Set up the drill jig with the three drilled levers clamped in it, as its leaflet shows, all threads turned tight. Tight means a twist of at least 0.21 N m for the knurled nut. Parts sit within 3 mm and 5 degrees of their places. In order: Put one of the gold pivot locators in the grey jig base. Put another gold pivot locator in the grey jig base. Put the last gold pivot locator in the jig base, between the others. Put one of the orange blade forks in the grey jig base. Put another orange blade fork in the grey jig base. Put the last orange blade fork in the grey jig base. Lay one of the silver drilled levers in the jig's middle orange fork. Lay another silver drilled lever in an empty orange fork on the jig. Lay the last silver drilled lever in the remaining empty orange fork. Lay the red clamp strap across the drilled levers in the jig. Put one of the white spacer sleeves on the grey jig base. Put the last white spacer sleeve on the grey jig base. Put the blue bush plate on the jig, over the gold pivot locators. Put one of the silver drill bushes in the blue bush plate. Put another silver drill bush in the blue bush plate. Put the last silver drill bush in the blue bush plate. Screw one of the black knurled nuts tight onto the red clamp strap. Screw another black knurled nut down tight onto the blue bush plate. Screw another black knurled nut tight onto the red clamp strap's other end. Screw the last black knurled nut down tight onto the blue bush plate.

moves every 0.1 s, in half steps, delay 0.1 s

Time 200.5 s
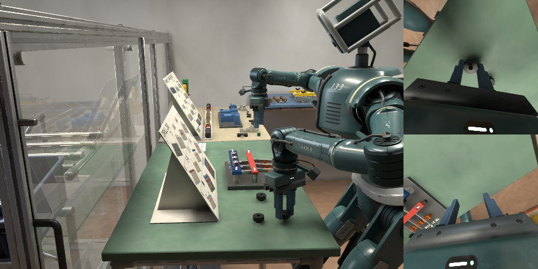C514 R560595651500600500544500590057e626552685 L553620488500600500416500445030e589561422

L489450558500478500500e436492531
L487452576500478500500
R500500500 L484456590500478500500
L483462597500478500500
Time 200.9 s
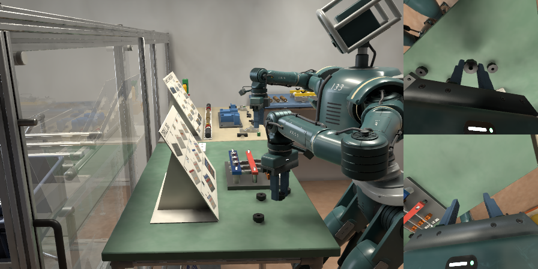C514 R560595651501600500544500590057e626552685 L551610500500600500427500432030e576560428

L483468600501476501500
L483474600501476501500
L481478601500478500500
L481482601500478500500
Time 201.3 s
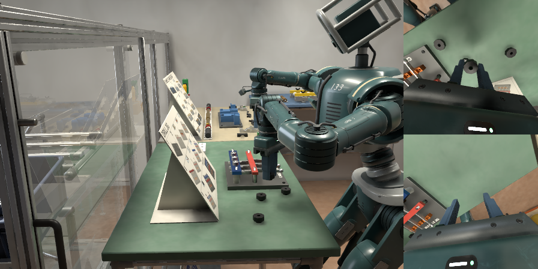C514 R560595651501600500544500590057e626552685 L548603520500600500439500421030e558560446

L483486600501478501500e450490595
L484490593501478501500e462488584
L484494582503478500500
L487500568503478500500
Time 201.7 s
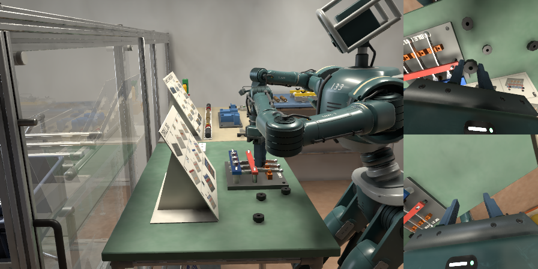C514 R560595651500600500544500590057e626552685 L544600541500600500453500412030e546558467

L490506554501478501500
L494514537501480501500
L497520517501484501500
L499518504500490500500
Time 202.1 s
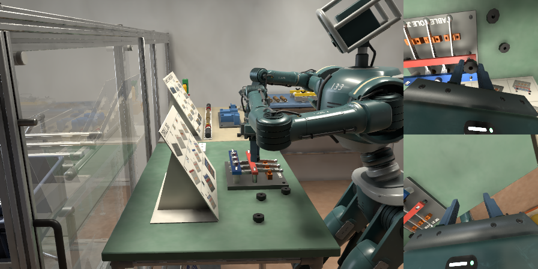C514 R560595651501600500544500590057e626552685 L542601553500600501467500406030e543559478

L500510500
L500506500
hold
hold
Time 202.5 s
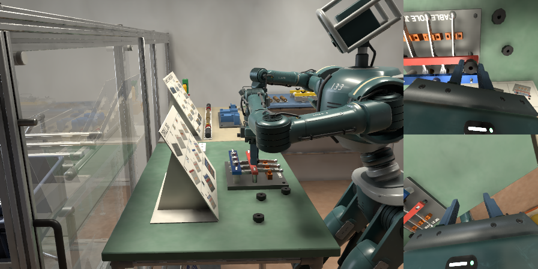C514 R560595651501600500544500590057e626552685 L542604554500600501471500404030e543560478

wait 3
L500502500
L500506500
L499510501
L500510500
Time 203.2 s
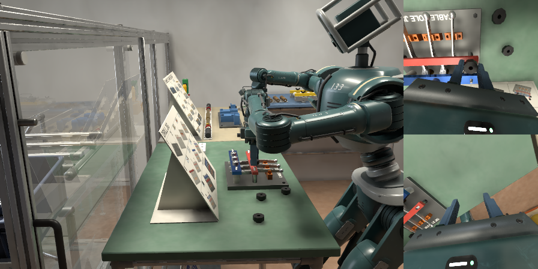C514 R560595651501600500544500590057e626552685 L542604553500600501471500404030e543560478

L500510500
L500510500
L500510500
L500506500
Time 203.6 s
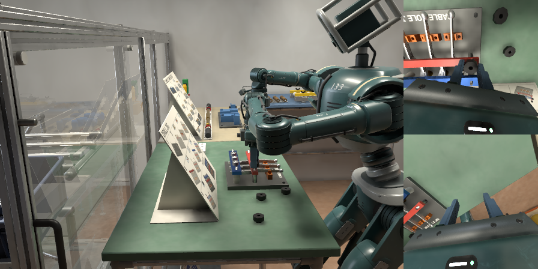C514 R560595651500600500544500590057e626552685 L542607554500600501471500404030e544562478

L499504499
L499504499500500500500
hold
hold
L499504499500528500500
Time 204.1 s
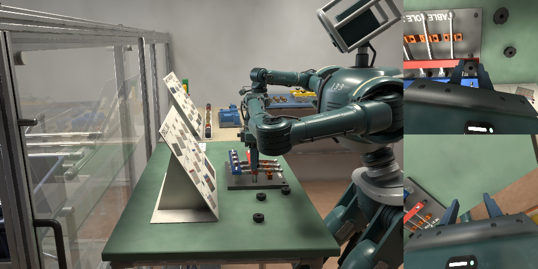C514 R560595651500600500544500590057e626552685 L542607554500600501471501404030e544562478

L497504500500560500500
L497504500500588500500
L499504501500606500500
L500504500500614500500e499488499
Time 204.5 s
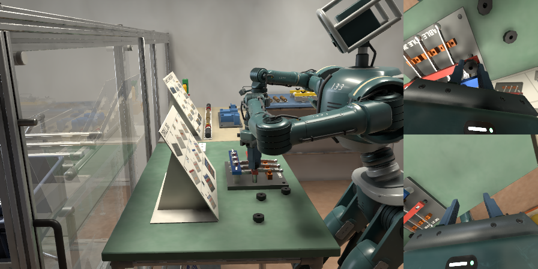C514 R560595651500600500544500590057e626552685 L542607554500600501431500428030e544562478

L500504500500616500500
L500504500500616500500
L500504500500616500500
L500504500500616500500
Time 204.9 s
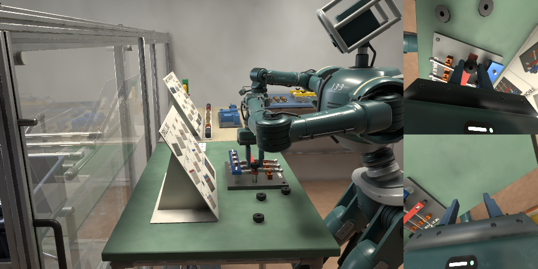C514 R560595651500600500544500590057e626552685 L542607554500600501400500502030e543560478

L500504500500616500500
L500504500500616500500e500492497
Re501502499 L500504500500616500500
L500504500500616500500
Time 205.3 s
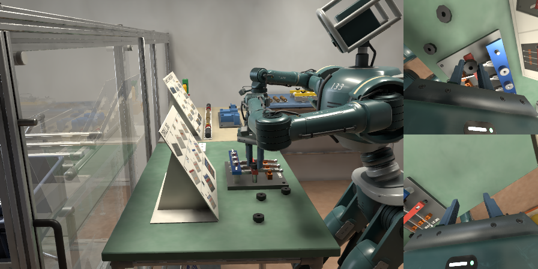C514 R560595651500600500544500590057e626552685 L542607554500600501434500575030e543559478

L500504500500616500500
L500504500500616500500e500492497
L500504500500616500500
L501504499500616500500
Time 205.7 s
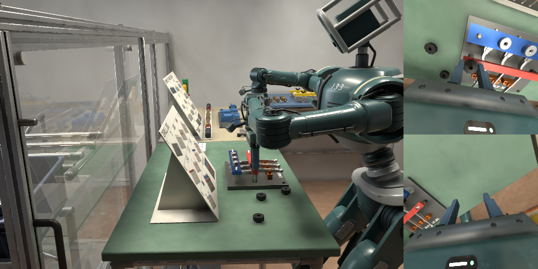C514 R560595651500600500544500590057e626552685 L542607554500600500511500599030e543558478

L501504499500616500500
L501504499500616500500
L501504499500612500500
L499504499500594500500
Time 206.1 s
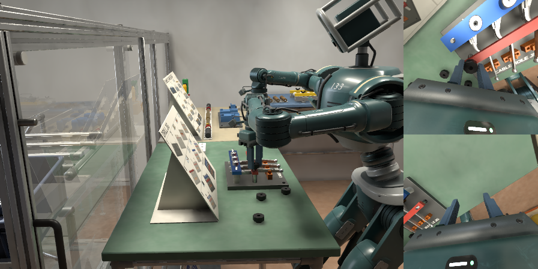C514 R560595651501600500544500590057e626552685 L542607554500600501581500559030e543557477

L499504499500572500500e500494497
L501504499500540500500
hold
hold
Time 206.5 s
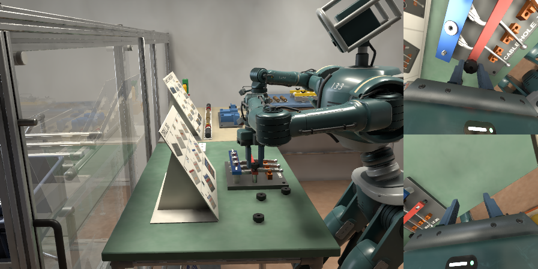C514 R560595651500600500544500590057e626552685 L542607554500600501598500520030e543556477

hold
L500500500
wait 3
L500500500500500500510
L500500500500500500509
hold
hold
